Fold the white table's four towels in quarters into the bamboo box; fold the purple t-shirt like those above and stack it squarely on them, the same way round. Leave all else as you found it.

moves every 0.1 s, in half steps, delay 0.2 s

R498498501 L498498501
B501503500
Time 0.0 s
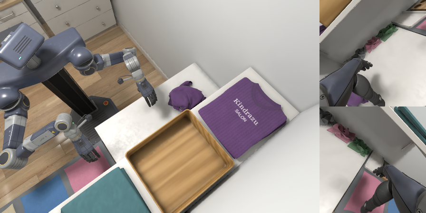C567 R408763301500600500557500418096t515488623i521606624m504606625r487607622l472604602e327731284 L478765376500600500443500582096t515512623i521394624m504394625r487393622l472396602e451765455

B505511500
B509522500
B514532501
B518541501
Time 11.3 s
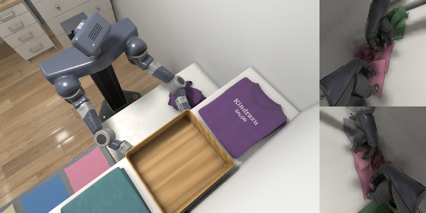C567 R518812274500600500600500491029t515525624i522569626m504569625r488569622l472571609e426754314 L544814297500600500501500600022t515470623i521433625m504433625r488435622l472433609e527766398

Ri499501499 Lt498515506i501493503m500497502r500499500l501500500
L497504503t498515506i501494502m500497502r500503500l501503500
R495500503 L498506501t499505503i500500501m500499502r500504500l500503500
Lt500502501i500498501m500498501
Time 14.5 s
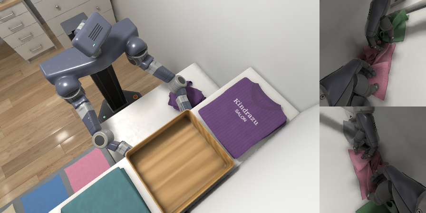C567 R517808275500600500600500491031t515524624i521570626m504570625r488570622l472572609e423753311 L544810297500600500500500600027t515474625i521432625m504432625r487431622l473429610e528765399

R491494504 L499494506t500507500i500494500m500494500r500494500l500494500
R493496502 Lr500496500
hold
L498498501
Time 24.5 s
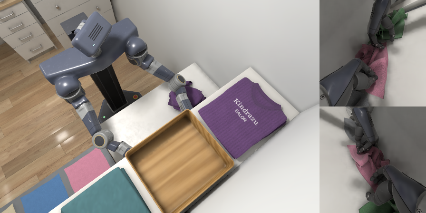C567 R516812274500600500600500491035t515522624i521571626m504572625r488573621l472574609e423756312 L545814300500600496501504600000t514449622i523448626m504451625r487452622l472450609e527770403

R493486504t500497500i500503500m500503500r500503500l501503500 L498490501t500518503i499493499m500490500r500491500l500491500
R493488504l500503500 L498490501t500508501i499498499m500498499r500498500l500497500
R493490502t500496500i500504500m500504500r500504500l500503500 L498492501t500512500i500489499m500490499r500490500l500492500
R493490502i500502500m500502500r500502500 L498492501t500503500i500497500m500498500r500497500l500497500
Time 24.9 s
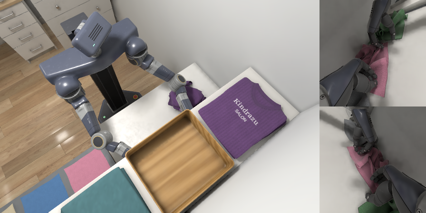C567 R516810275500600500600500491042t515519624i521575626m504576625r488576621l473578609e421756311 L545812301500600496501504600008t515464624i521442625m504441625r487441622l472439609e528769403

R493488502t500496500i500504500m500504500r500504500l500504500 L498492501t500510500i500490500m500491500r500490500l500491500
R493490502i500502500m500502500r500502500l500503500 L500490502t500504500i500497500m500497500r500497500l501495500
R493490504t500496500i500504500m500504500r500504500l500504500 L500490500t500510500i500490500m500490500r500490500l501489500
R492490506m500502500l500502500 L498492500t500503500i500497500m500497500r500498500l500497500
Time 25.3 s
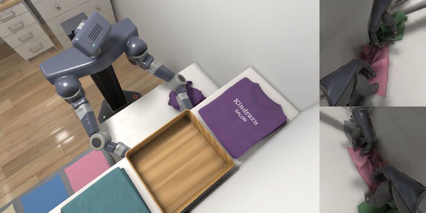C567 R515808275500600500600500491050t514514624i521579626m504579625r488580621l472582609e419755310 L545810301499600496501504600024t515473624i521433625m504434625r487432622l472431609e528769403

R491490504500500498500t501496500i500504500m500504500r500504500l500503500 L496492501t500509500i500491500m500491500r500491500l500491500
R491492504 L498490501t500503500i500498500m500497500r500498500l500498500
R491492504t500496500i500504500m500504500r500504500 L498490500t500509500i500491500m500491500r500491500l500492500
R491492504t500497500l500503500 L498492500502500499500t500503500i500498500m500497500r500498500l500498500
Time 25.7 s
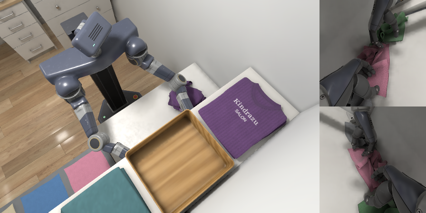C567 R513806275501600500600499491058t515510624i521583626m504583625r488584621l472586609e417756308 L545809300500600496501504600040t515480624i521426625m504426625r487425622l472423609e528768403

R490490506t500495500i500504500m500504500r500504500l501503500 L498492500t500509500i500492500m500492500r500492500l500492500
R490492506t500497500l500503500 L498492500t501503500i500498500m500498500r500497500l500497500
R490492506499500498500t500496500i500504500m500504500r500504500l500503499 L498492500t501508500i500492500m500492500r500491500l500492499
R490492506t500497500i500503500m500504500r500503500l500503499 L498492500t500502500i500498500m500498500r500498500l500498500
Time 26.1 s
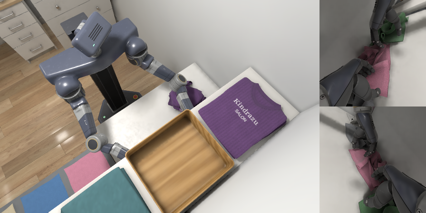C567 R512805276501600500600499491067t515506624i521587626m504587625r488588621l473590609e414756307 L545807300500600497501503600053t515488624i521419625m504419625r487418622l472416610e529767402

R490492506t500496500i500504500m500504500r500504500l500504498 L498492500t500508500i500492500m500492500r500492500l500492499
R488492505t500496500i500503500m500503500r500503500 L499492498t500502500i500498500m500498500r500498499l500498500
R488494505t500496500i500504500m500504500r500504500l500505498 L499492498t500509500i500491500m500492500r500492499l500494498
R490494506t500496500i500504500m500504500r500504500l499505498 L496490499t500503500i500498500m500498500r500498500l500499500
